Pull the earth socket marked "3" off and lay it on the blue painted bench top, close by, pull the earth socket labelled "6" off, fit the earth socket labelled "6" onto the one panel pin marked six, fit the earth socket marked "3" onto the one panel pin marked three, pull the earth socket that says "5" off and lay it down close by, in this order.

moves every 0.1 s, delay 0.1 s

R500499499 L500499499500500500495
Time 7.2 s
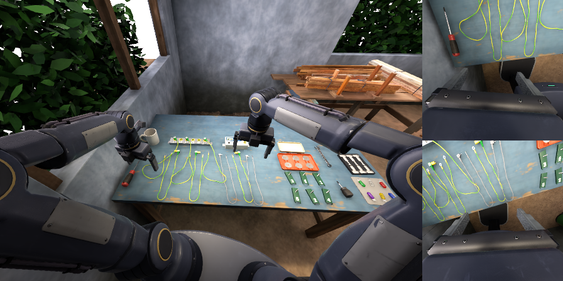C546 R539615342500600500596500473110e580546275 L430630336500600500596500474110e431538265

L505502505501498500500
L511507515502495500488
R501500499 L519512526503492501500
L525516535505490501490
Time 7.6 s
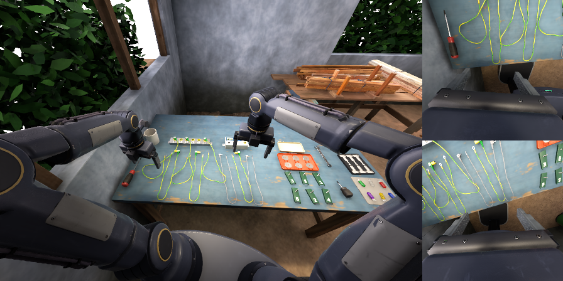C546 R539615342500600500596500473110e580546276 L432631339500600501597500477100e431538268

L528518539506489501500
L529518541506488501492
L529517541506488501500
L528517540506488501492
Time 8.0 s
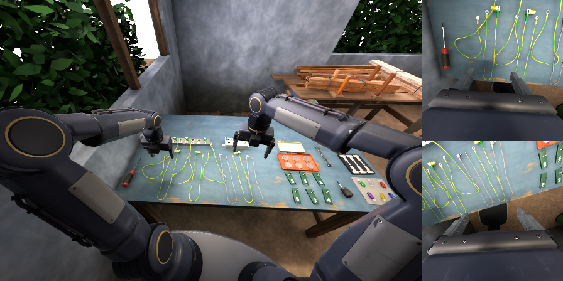C546 R539615342500600500596500473110e580546275 L445640358497600509600503496082e430541285

L528518540506488501500
L529519541506488501493
L529518542506488501500
L528517541506488501492
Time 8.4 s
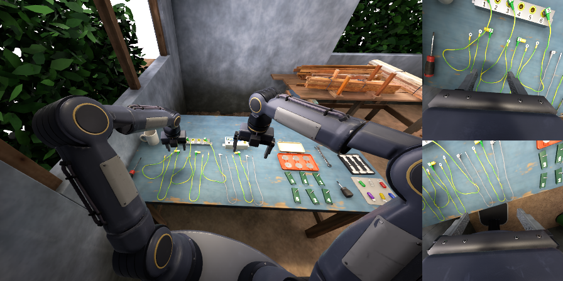C546 R539615342500600500596500473110e579546275 L457648376493599515599505514067e436547304

L528518540506488501500
L528518540506488501492
L528518541506488501500
L527517541506488501492
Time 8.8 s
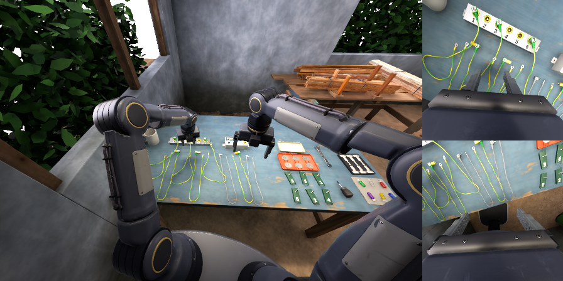C546 R539615342500600500596500473110e579546275 L469657394488597521595504532051e447555320

L527517541506488501500
L527517540506488501493
L527517539506488501500
L527517539506488501496
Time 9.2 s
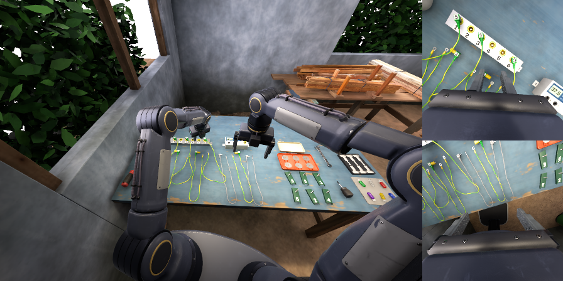C546 R539615341500600500596500473110e579546275 L481665412483595526587503549036e462569332

L523514535505490501500
L517510526504492501500
L510506516503495501500
hold
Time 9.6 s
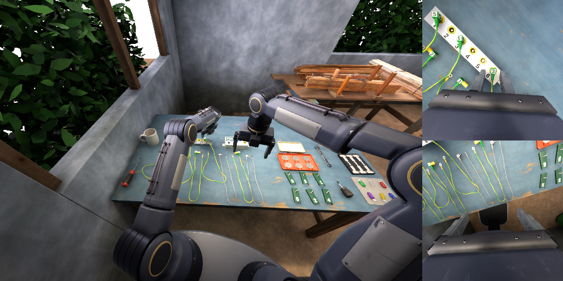C546 R539615341500600500596500473110e579546275 L490671425477593528579501561032e475586340

L500499500
hold
hold
hold
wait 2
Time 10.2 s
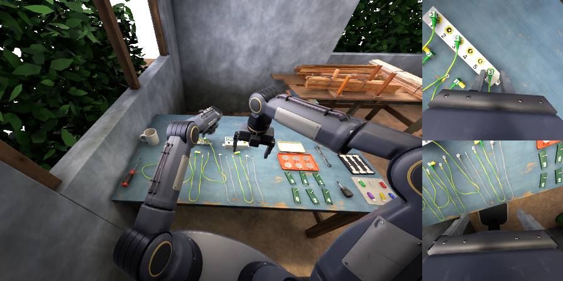C546 R539615341500600500596500473110e579546275 L490671426477593529579500561032e476589341

hold
hold
L499498498
hold
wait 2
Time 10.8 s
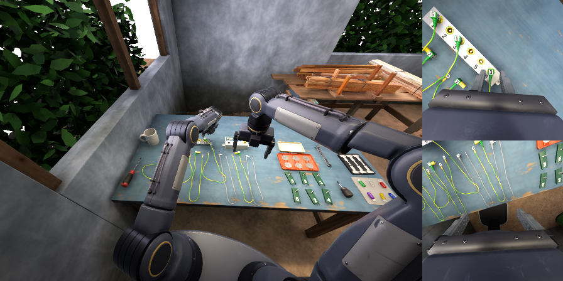C546 R539615341500600500596500473110e579546275 L490671426477593529579500561032e476588341

L497510499
L495520499501501499500
L496524499
L498521500e498515506
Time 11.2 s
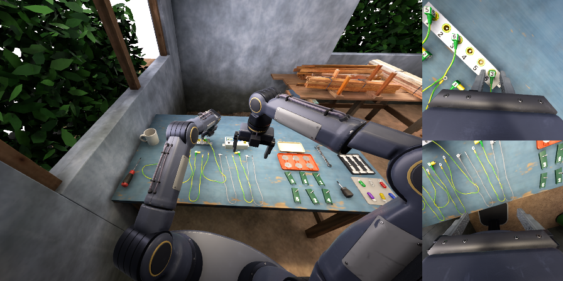C546 R539615341500600500596500473110e579546275 L489676426478593530579499561032e475590341

L499513499
hold
hold
L501498499500500500468
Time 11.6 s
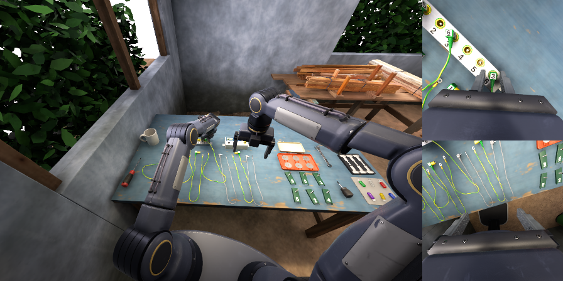C546 R539615341500600500596500473110e579546275 L489681426478593530579499561032e475593342

L501499499
hold
hold
hold
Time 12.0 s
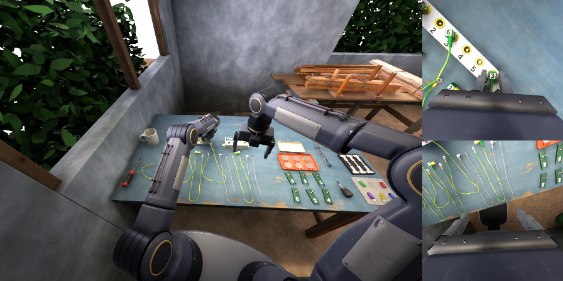C546 R539615341500600500596500473110e579546275 L489681426478593530579499561019e475593343

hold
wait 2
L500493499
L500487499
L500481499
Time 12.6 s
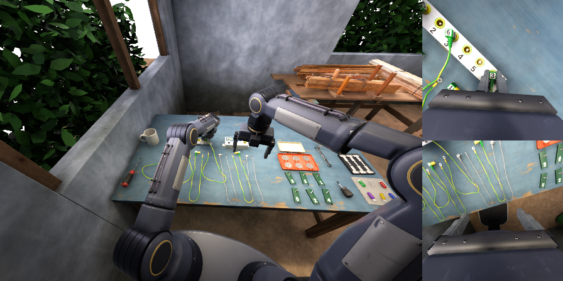C546 R539615341500600500596500473110e579546274 L489681426478593530579500561015e475593342

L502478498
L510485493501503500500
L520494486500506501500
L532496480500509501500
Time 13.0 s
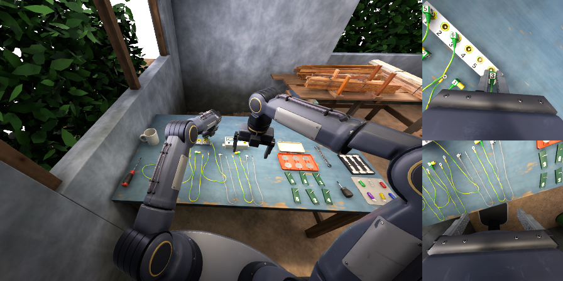C546 R539615341500600500596500473110e579546275 L492674424479593531581499558016e475588341

L539499475500510500500
L531505479500508499500
L520512486499506500500
L509518493499503500500
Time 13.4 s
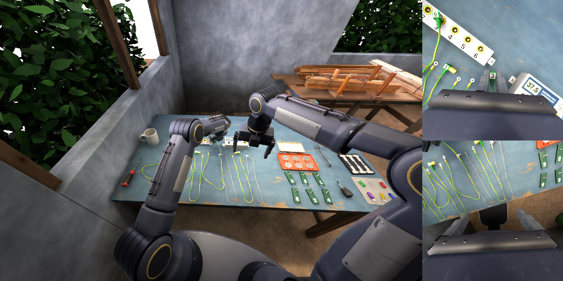C546 R539615341500600500596500473110e579546275 L505675416482593534588499548015e480583337

L504520497
L500513499
hold
hold
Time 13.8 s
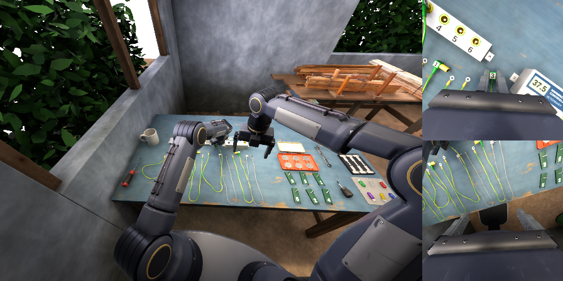C546 R539615341500600500596500473110e579546275 L507682415483593533589500546015e483586338

hold
L499502500
L499505500500500500517
L499504500
hold
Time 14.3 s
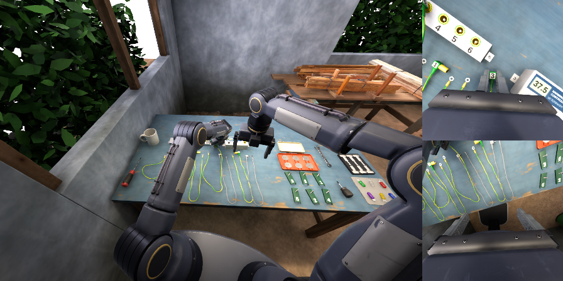C546 R539615341500600500596500473110e579546275 L507683415483593533589500546015e483587338

hold
hold
hold
hold
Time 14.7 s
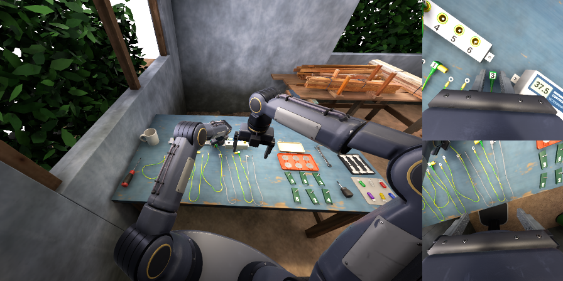C546 R539615341500600500596500473110e579546275 L507684415483593533589500546032e483588338

hold
L500491499
L500483499
L500480499
L499481499
